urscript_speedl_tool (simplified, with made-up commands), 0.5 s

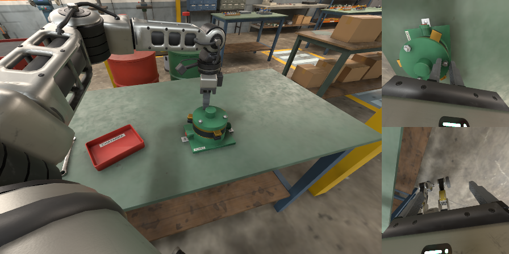R 347 204 46, 0 100 0, 83 0 -56, 110. L 53 311 454, 0 100 0, 5 0 100, 20. Base. Head 34 43. Camera 1271, 0 68 73, 100 0 0

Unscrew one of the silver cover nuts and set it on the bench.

right: speedl(in_tool([0.000, 0.000, 0.000, 0.00, 0.00, 0.00]), a=5)
right: rq_move(0)
left: speedl(in_tool([-0.001, 0.000, -0.001, 0.00, 0.00, 2.13]), a=5)
left: rq_move(208)
set_base([0.000, 0.000, 0.000])
set_head([0.00, 0.00])
